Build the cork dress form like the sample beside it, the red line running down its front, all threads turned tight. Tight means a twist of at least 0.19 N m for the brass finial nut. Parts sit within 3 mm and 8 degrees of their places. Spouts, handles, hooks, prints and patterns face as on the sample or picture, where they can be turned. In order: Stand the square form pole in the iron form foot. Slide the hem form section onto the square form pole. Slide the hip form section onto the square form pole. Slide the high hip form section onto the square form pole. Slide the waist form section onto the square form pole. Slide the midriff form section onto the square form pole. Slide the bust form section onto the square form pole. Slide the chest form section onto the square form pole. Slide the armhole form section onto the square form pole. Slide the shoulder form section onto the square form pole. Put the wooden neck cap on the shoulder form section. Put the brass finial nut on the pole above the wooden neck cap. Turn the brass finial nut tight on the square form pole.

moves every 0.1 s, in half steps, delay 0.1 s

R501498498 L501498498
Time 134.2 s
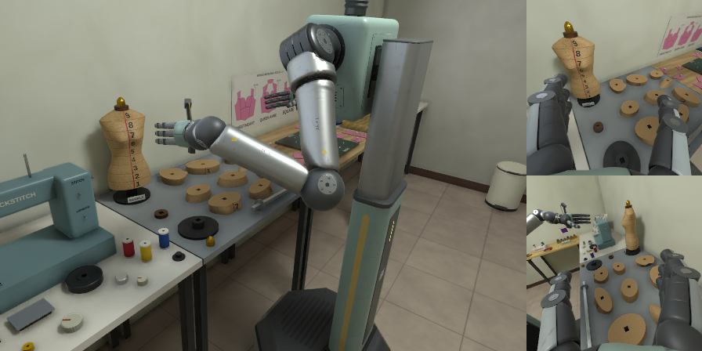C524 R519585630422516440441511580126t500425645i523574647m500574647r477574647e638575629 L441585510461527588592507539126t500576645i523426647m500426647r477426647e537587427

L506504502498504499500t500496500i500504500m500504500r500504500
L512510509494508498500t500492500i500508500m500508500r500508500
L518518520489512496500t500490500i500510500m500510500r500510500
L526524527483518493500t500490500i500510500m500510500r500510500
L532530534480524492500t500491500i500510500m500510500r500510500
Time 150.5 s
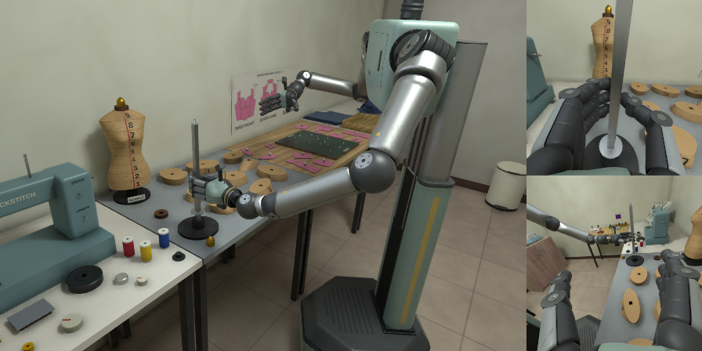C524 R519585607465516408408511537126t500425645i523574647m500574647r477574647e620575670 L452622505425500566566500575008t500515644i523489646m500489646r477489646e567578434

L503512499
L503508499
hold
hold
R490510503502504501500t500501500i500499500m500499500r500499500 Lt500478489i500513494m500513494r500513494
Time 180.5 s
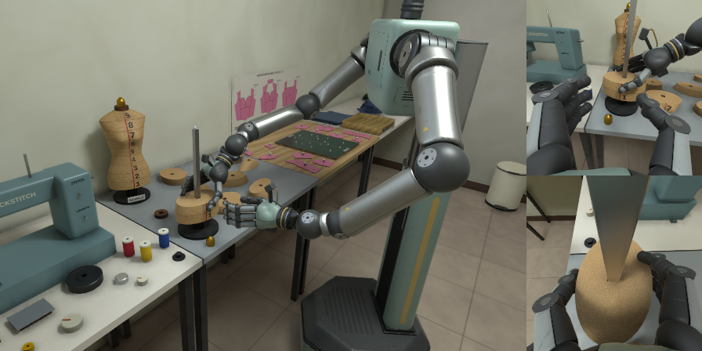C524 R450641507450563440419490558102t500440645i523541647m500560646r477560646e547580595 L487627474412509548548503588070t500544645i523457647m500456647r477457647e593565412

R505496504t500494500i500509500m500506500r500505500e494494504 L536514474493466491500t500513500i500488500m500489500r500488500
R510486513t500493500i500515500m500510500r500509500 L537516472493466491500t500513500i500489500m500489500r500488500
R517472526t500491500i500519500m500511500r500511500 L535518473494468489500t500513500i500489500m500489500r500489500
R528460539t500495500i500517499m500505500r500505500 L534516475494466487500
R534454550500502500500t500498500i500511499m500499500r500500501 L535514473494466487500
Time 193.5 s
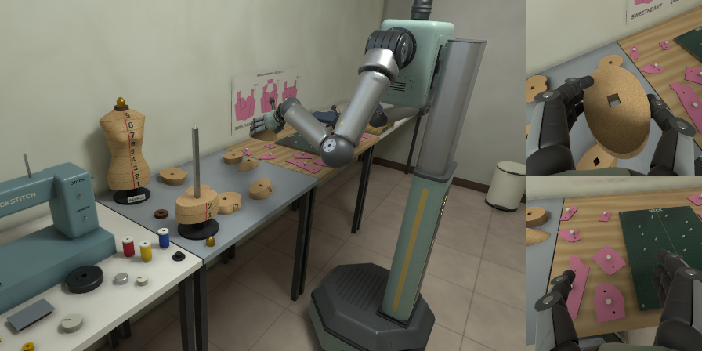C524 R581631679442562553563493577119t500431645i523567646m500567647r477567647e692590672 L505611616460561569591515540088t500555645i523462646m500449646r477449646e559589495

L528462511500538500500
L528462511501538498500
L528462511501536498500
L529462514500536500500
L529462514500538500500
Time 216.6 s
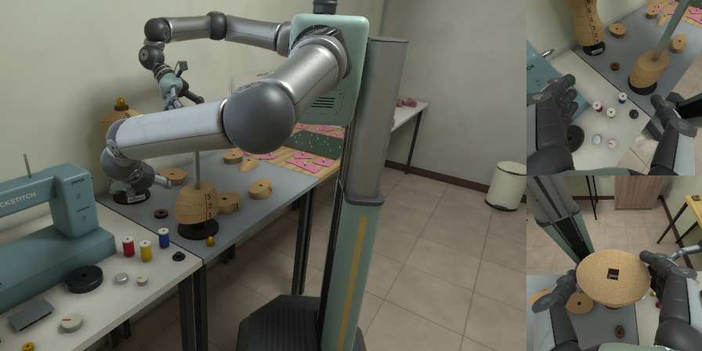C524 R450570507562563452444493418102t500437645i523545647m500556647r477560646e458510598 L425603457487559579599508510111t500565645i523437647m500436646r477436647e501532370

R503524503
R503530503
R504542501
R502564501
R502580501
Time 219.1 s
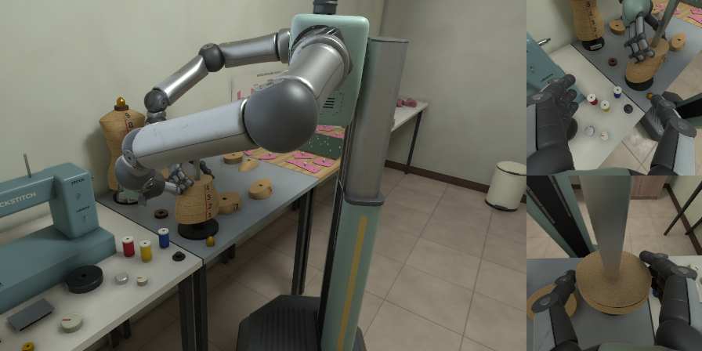C524 R450624507562563453444493417106t500435645i523545647m500558646r477562646e455537585 L433606451483559579599507516111t500565645i523437647m500436646r477436647e510530366

Rt500497500i500504500m500503500r500503500 L575522448503488497500
R501494503t500495500i500509500m500506500r500506500 L575524448503488497500
R490486509t500494500i500516499m500509500r500508500 L575526448501488496500
R478474517t500494500i500516500m500510500r500508501 L572524449501488496500
R467460528t500496501i500519499m500507501r500506501 L563518456503490499500
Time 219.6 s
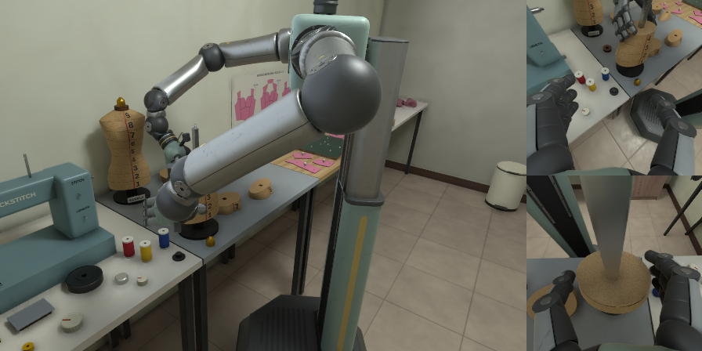C524 R449622508562563453444493417117t500430645i523555647m500564646r477568646e455536585 L452613436476558578596503527111t500565645i523437647m500436646r477436647e528521362

R460452536500504500500t500496500m500506500 L556516462501492498500
R467466545500516500500 L542514470501494498500
R482486551498530499500i500502500 L529510481501494498500
R494500553498536499500 L516502493
R499508551499536502500 L508498501
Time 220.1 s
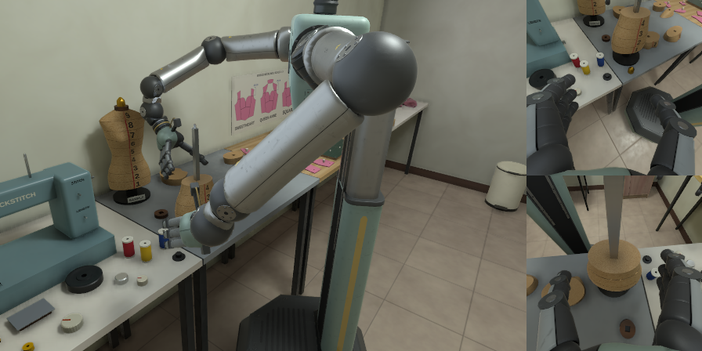C524 R440614517556563446434493425126t500424645i523574646m500574646r477574647e457532596 L465618426471557577594501535111t500565645i523437647m500436646r477436647e536514363

R502512548500538500500
R504512545500538500500
R504510545500538500500e563520579
R502510544497536501500e564514571
R502510544497536501500
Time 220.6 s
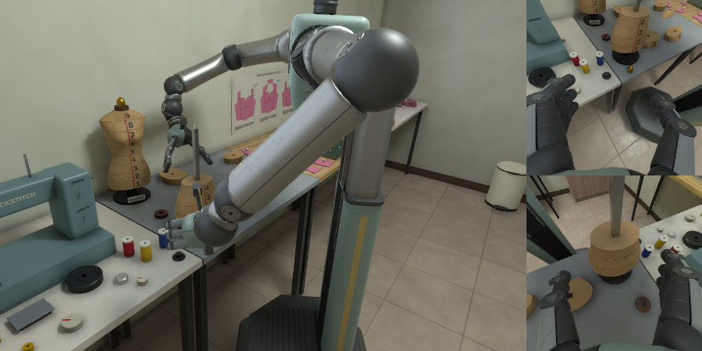C524 R440617530533563430412493452126t500424644i523574647m500574646r477574647e473539621 L466618426471558576594500535111t500565645i523437647m500436646r477436647e536514363

R503512546500538500500
R503510546500538500500
R504512545497536501500
R504512543497536501500
R502512544500538500500
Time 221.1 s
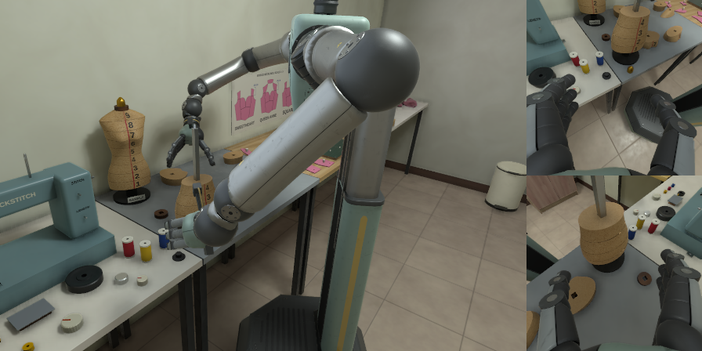C524 R439621542507562422401492486126t500424644i523574647m500574646r477574647e492542637 L466618426471558576594500535111t500565645i523437647m500436646r477436647e536514363

R502512544500538500500
R503512542499536502500
R504512543499536502500
R504512545500538500500
R503512542500538500500
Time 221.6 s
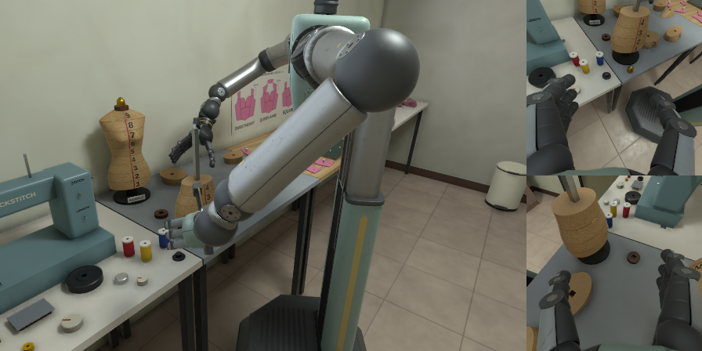C524 R439624554479562424402492520126t500424644i523574647m500574646r477574647e509542646 L466618426471558576594500535111t500565645i523437647m500436646r477436647e536514363

R503510540500536500500
R503512542500538500500
R502512544499538502500
R503512542499536502500
R503512542500538500500
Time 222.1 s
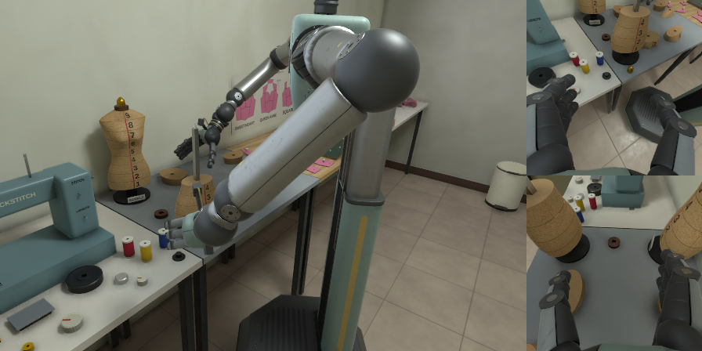C524 R439628566454562437416492553126t500424644i523574647m500574646r477574647e521540650 L466618426471558576594500535111t500565645i523437647m500436646r477436647e536514363

R502512539500538500500
R502512539499538502500
R502512539499536502500
R503512542500536500500e503502499
R502512539500536500500
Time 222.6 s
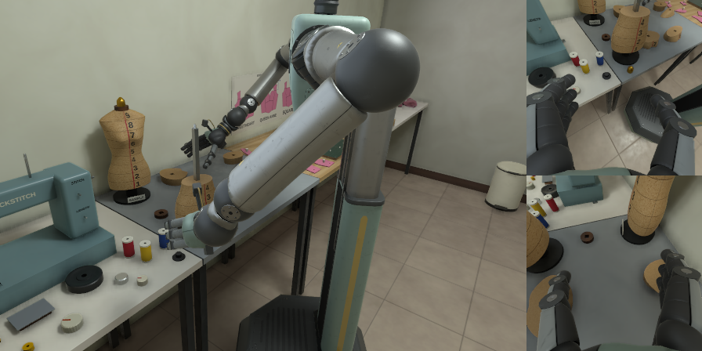C524 R438631577434561457440492579126t500424644i523574647m500574646r477574647e527539651 L466618426471558576594500535111t500565645i523437647m500436646r477436647e536514363

R499512540502538501500
R502514539502538501500
R502512539500538500500
R502512539500536500500
R500512539502536501500
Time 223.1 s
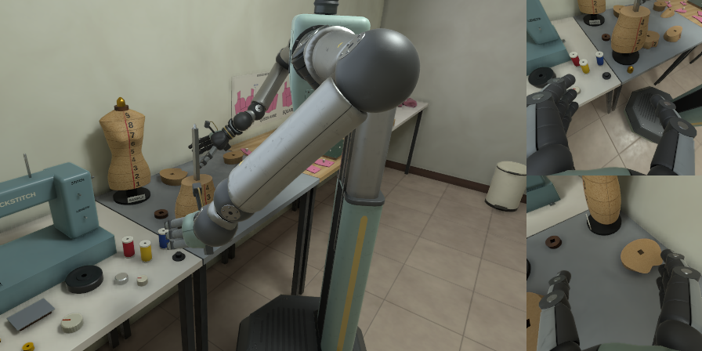C524 R438635589423562482471491595126t500424644i523574647m500574646r477574647e527542651 L466618426471558576594500535111t500565645i523437647m500436646r477436647e536514363

R499512540502538501500
R499512540500538500500
R502512539500538500500
R500510539502536501500
R499510536502534501500
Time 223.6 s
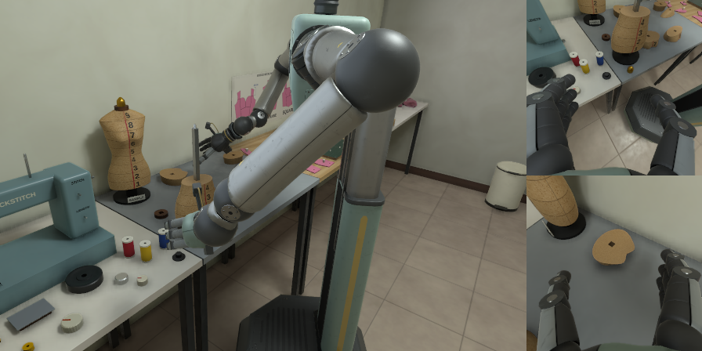C524 R437638601422562510506491599126t500424644i523574647m500574646r477574647e526549648 L466618426471558576594500535111t500565645i523437647m500436646r477436647e536514363

R498510532500530500500
R500508526500524500500
R502504518500516500500
R501500509
R501500503502502501500
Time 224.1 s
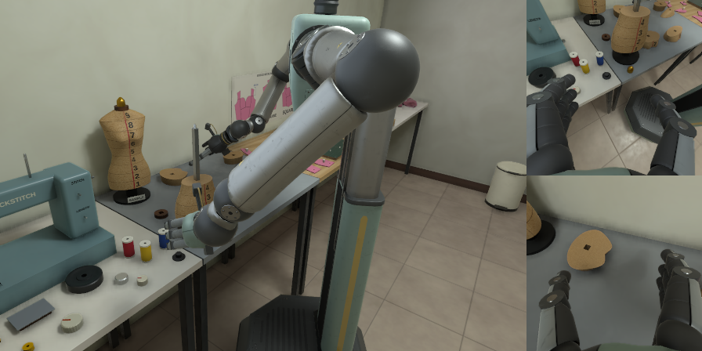C524 R437641609427562529530491595126t500424644i523574647m500574646r477574647e524554646 L466618426471558576594500535111t500565645i523437647m500436646r477436647e536514363

hold
R503500499500500500500
R502498501e493494501
hold
hold
